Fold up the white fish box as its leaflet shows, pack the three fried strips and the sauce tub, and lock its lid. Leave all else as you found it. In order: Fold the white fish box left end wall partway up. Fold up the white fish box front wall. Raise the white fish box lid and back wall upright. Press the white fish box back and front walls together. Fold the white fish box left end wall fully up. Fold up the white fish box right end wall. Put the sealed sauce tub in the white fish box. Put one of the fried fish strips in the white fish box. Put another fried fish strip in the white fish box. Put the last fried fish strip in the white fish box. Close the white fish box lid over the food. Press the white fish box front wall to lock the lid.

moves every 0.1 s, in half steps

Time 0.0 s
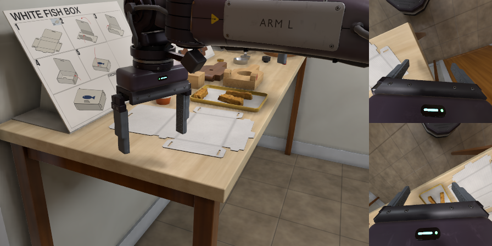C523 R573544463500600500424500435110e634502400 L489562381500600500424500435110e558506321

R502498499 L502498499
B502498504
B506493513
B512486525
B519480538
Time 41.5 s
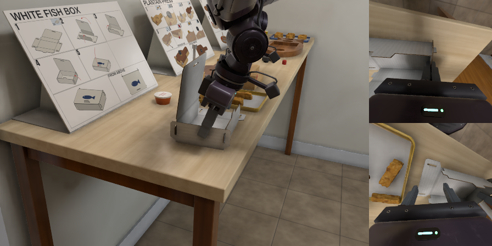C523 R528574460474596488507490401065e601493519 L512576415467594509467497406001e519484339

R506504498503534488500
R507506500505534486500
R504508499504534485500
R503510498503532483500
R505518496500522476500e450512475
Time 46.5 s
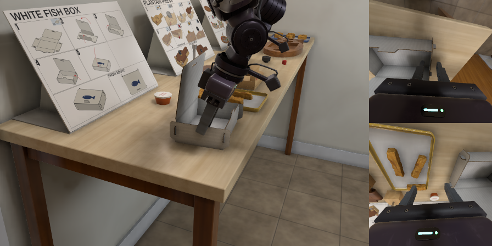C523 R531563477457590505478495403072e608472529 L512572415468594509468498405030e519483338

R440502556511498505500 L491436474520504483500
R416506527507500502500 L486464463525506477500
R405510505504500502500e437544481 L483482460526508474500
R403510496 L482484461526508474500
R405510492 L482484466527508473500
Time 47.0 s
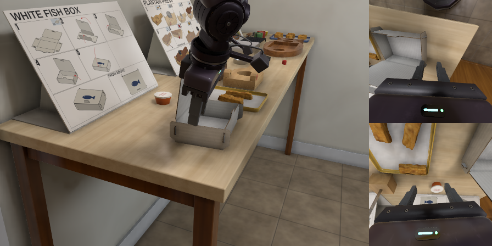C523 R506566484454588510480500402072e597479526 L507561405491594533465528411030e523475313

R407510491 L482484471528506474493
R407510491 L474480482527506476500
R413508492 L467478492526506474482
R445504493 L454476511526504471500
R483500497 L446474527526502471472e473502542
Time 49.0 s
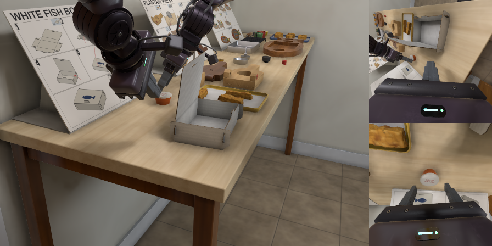C523 R486575484455589510479500402072e580488516 L487551411528570565482571432000e521474317

R507556502
R503516500
hold
R504498499
hold
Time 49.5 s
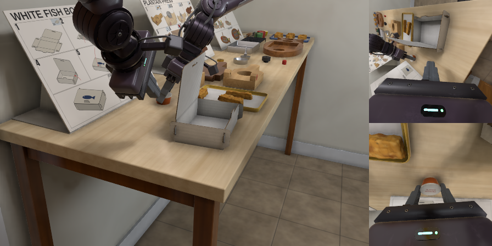C523 R486579484454588510479500402050e581490515 L487551411528570565482571432000e521474317

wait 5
R500498497
hold
hold
hold
R510452500
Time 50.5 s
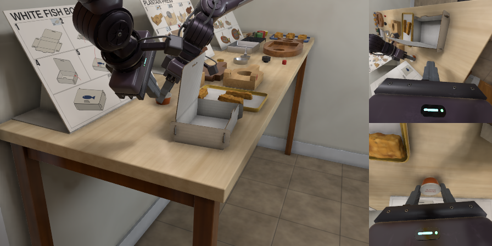C523 R486579484454588510479500402050e581490515 L487551411528570565482571432000e521474317

R522412499
R554422503e533462535
R588454505
R605476508
R612488508
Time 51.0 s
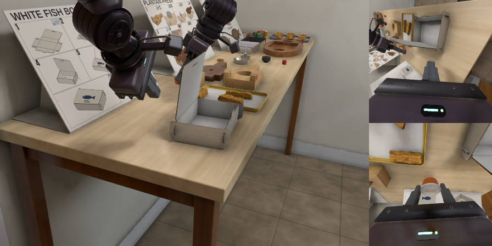C523 R500564484454588510479500402050e593481524 L487551411528570565482571432000e521474317

R612492505
R609494500
R603494482500504500500
R589494460500508500500
R547498431500512500500
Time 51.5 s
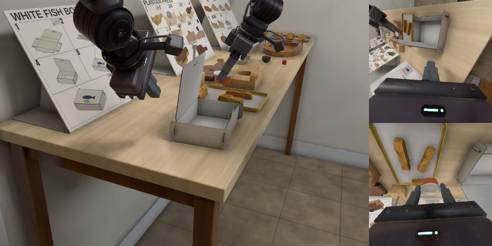C523 R531562481454588511476500403050e610470530 L488551411528570565482571432000e521474317

R502502407500514500500e437580471
R471502395500512500500e409608450
R457500397500508500500e408614428
R456500399e417610407
R459504403e436602398
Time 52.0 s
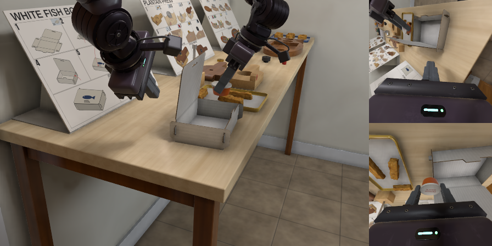C523 R524563455456588515468499405050e590496515 L487551411528570565482571432000e521474317

R465526429e458558429
R472552458e464506474
R475568486e461472504
R481572504e464468511
R490546510e479478508
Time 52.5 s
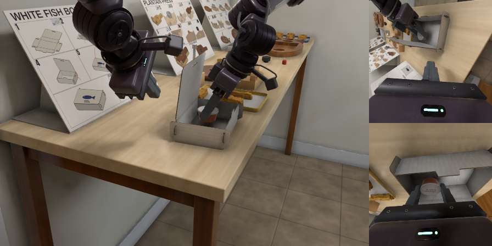C523 R516577444456588516467500405050e580500507 L487551411528570565482571432000e521474317

R498514507
hold
hold
R501500502500500500510
R501500502500500500507
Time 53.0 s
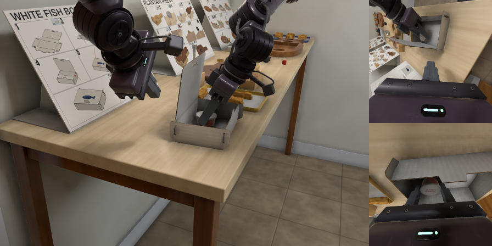C523 R515579445455588515468500405050e579499508 L487551410528570565482571432000e521474317

hold
hold
R504492499
R518458494
R532424494500502500495
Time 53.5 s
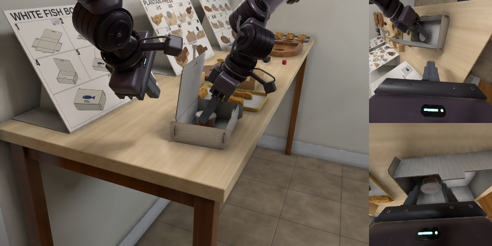C523 R516575444455588515468499405057e581500508 L487551411528570565482571432000e521474317

R541426519502510499500e557548476
R545444549502518499492e572554470
R545470576500526500500e588538485
R547494595501532502500e595508512
R545508603503534500500e584478538
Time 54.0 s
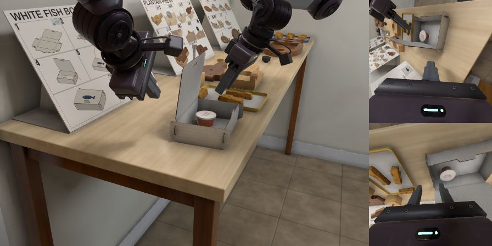C523 R528563459459588522451499413044e602509506 L487551410528570565482571432000e521474317

R543514603502534499500e566456551
R539520598500532500500e547438555
R535520589501530502500e530434552
R523512555501518502500
R510502517500506500500
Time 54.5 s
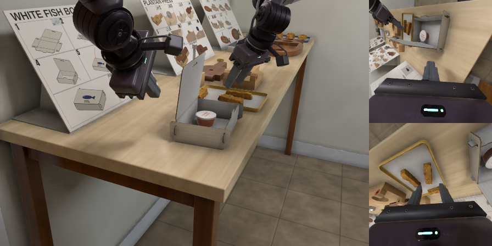C523 R537567482466588533430500429044e615494519 L487551411528570565482571432000e521474317

hold
hold
R502500499
hold
R503520498
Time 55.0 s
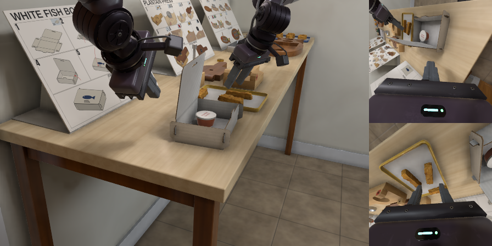C523 R537567482467588533430500429044e615494518 L487551411528570565482571432000e521474317

R508558494500504500500
R509560499
R506530501501502502500
R503506500
hold
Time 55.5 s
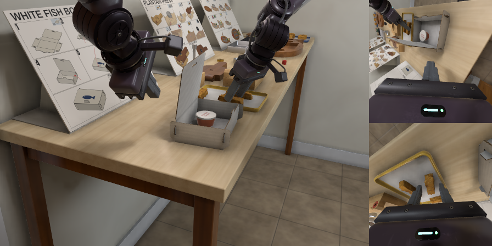C523 R538577482467588534428500431044e611491521 L487551411528570565482571432000e521474317

R503498498500500500476
hold
R502500499
hold
hold
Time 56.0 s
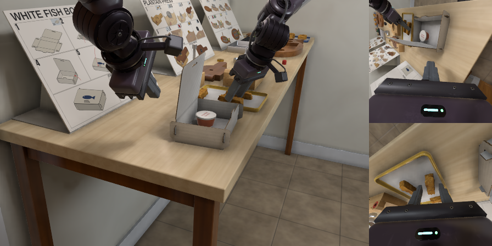C523 R538577482467588534428500431042e611491521 L487551411528570565482571432000e521474317

hold
hold
hold
R502500499500500500494
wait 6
R501472492
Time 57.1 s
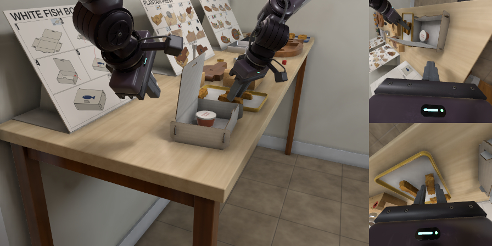C523 R538577482468588534428500431024e611491521 L487551411528570565482571432000e521474317

R498440487e521540475
R495432479500498500500
R485450456
R478468432503498500500e524620366
R472480417503496500500e499590380
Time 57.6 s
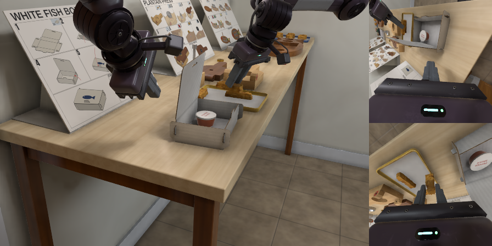C523 R535564472467588533430500429024e619512501 L488551411528570565482571432000e521474317

R468484405502492499500
R464490400500482500500
R464496400498474501500
R464498400500470503500
R466498399498468501500
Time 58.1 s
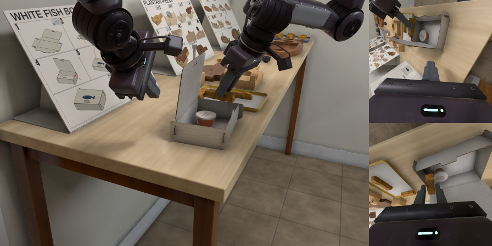C523 R525562445461588527443500418024e605521485 L487551411528570565482571432000e521474317

R467500400500466500500
R470502401500466500500
R475522422498472501500
R485548449497482500500
R494568482
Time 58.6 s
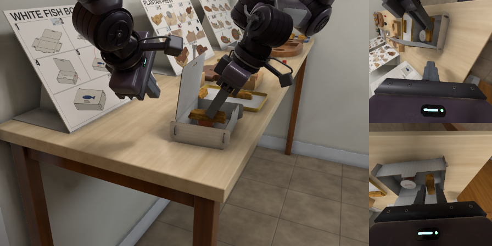C523 R517566423455588517466501406024e582516485 L487551410528570566482571432000e521474317

R502574499
R504550505
R504516505
hold
hold
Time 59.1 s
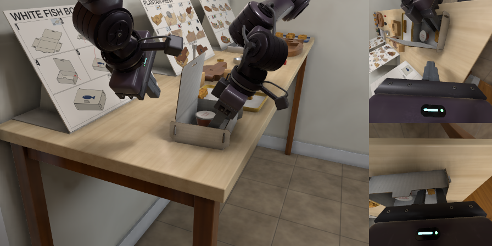C523 R516578422455588515468500405024e573509490 L487551411528570565482571432000e521474317

R504502502500500500510
R504502502500500500508
hold
hold
R501494502
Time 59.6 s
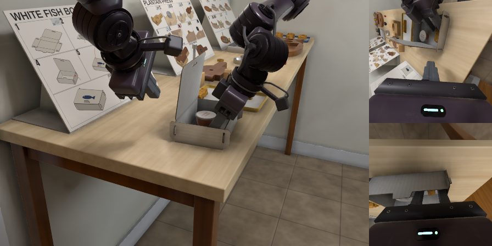C523 R517578422455588515468500405034e573509490 L487551411528570565482571432000e521474317

R505460496
R511424495500498500500
R519424519500490500500
R523448548500478500507
R520470565501468502500
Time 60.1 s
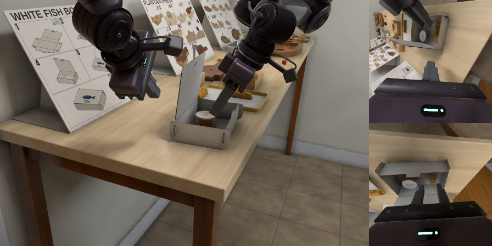C523 R520564426455588511476500403032e587516490 L488551410528570566482571432000e521474317

R517488574501464502500
R519498577502464499500
R523500575499464498505
R525498571499462498500
R523496570500462500500
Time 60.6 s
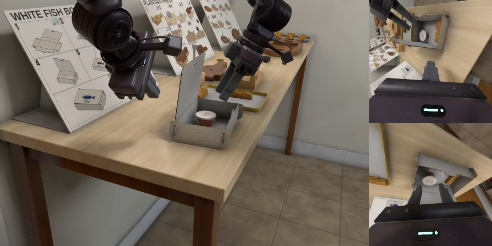C523 R525563446454589495510500401044e591488520 L487551411528570565482571432000e521474317

R519498567498462501500
R511498566498464501500
R503502565500464500500
R495504561500462500500
R490506557500462500500
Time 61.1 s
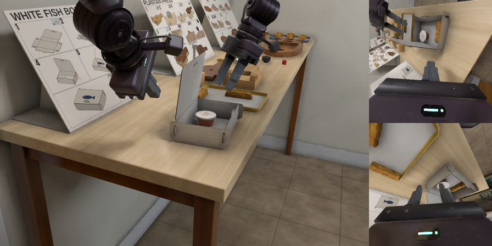C523 R527563464458588479544500410044e605471529 L487551411528570565482571432000e521474317

R484506553500464500500
R480506551500464500500
R480506551500462500500
R479506553500464500500
R479506553500464500500
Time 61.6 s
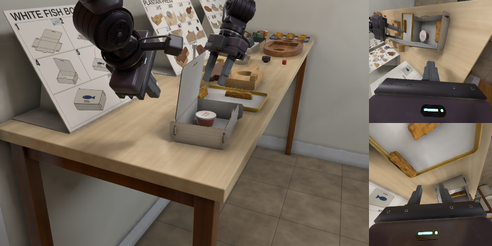C523 R522565479468588466573500431044e605468530 L487551411528570565482571432000e521474317

R480506551500464500500
R480506551500464500500
R480506551501462502500
R480506551501462502500
R487504537502474499500
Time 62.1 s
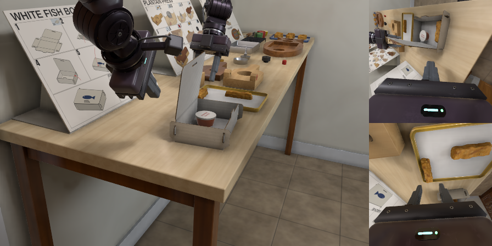C523 R516567493480588457591500458044e596471528 L487551411528570565482571432000e521474317

hold
hold
hold
hold
hold
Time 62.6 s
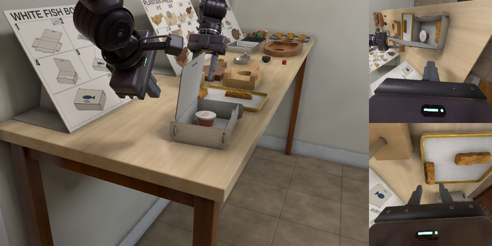C523 R515568496484588456594500465044e594472528 L488551411528570565482571432000e521474317

hold
hold
R500498497
hold
hold
R504536499
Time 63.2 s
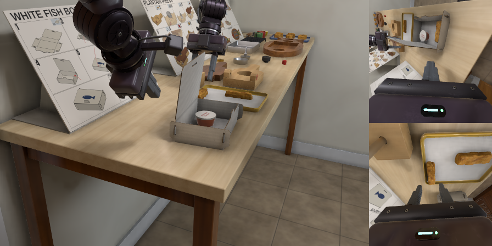C523 R515568496484588456594500465044e594472528 L487551411528570565482571432000e521474317

R507568500500500500476e475524486
R509552499
hold
hold
hold
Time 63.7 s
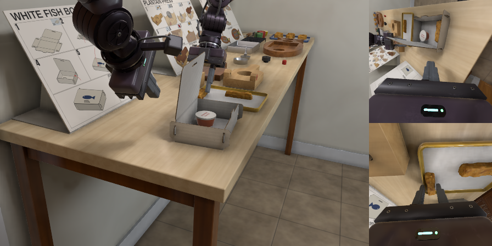C523 R516577496484588456594500465025e591475526 L487551411528570565482571432000e521474317

hold
hold
R502498499500500500494
hold
R502498499
hold
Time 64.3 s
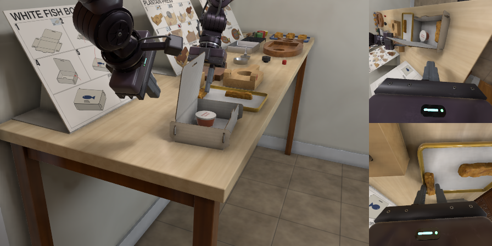C523 R516578496484588456594500465024e591475526 L487551411528570565482571432000e521474317

R502492496
R503456490500504500500
R507422482500510500500
R515432467501522502500 L503498498
R522462449500532500500
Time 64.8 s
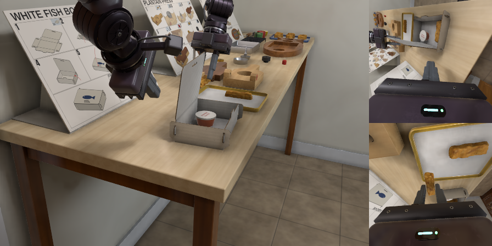C523 R518565491478589459589500454024e598470529 L487551411528570565482571432000e521474317

R526482441498536501500
R522490442498538501500
R522494442500538500500
R523494444500536500500
R526494444498536501500
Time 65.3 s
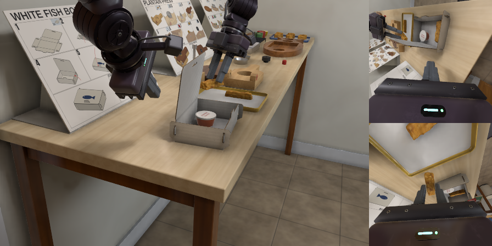C523 R524563476465588469567500426024e606467530 L487551411528570565482571432000e521474317

R526494444498538501500
R524494445500538500500
R522494445500536500500
R516496444500536500500
R509498444500536500500
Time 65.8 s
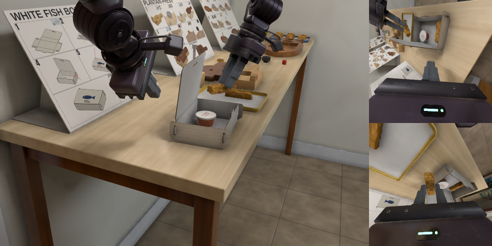C523 R529562461456588483537500407024e606471529 L487551411528570565482571432000e521474317

R497498445500536500500
R490498445500536500500e444556471
R484500445502538499500
R483500446502538499500
R483500446500536500500
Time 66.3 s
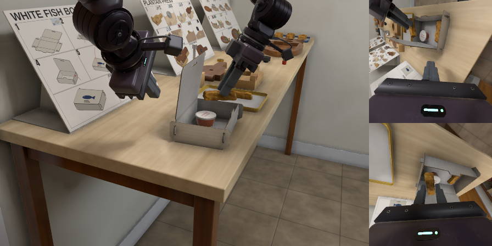C523 R525562446453588499502500400024e592488521 L487551411528570565482571432000e521474317

R483500446501536502500
R483500443501538502500
R484502445500538500500e503620369
R488526457500530500500e507572408
R496552468502522499500e476510470
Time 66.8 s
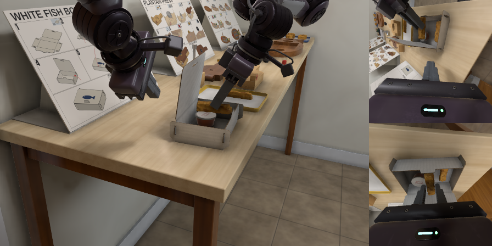C523 R520566432455588514471500404024e587513495 L487551410528570566482571432000e521474317

R498568484500512500500e439462518
R500572500e431444531
R500548510
R503518508
R504502502
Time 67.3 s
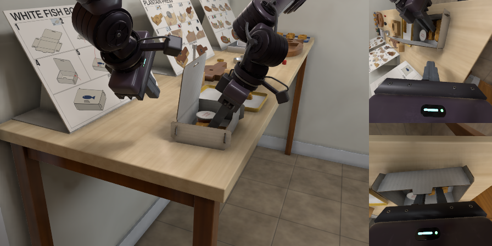C523 R519578431456588515468500405024e575505498 L487551411528570565482571432000e521474317

hold
R501500502500500500510
R501500502500500500508
hold
hold
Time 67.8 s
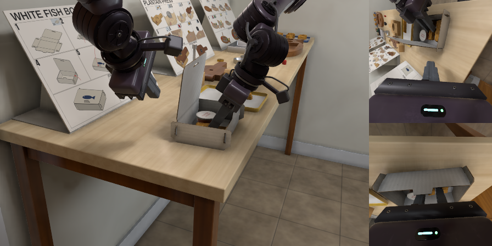C523 R519578431456588515468500405032e575505499 L487551411528570565482571432000e521474317

hold
hold
R503494500
R506468498
R512440496
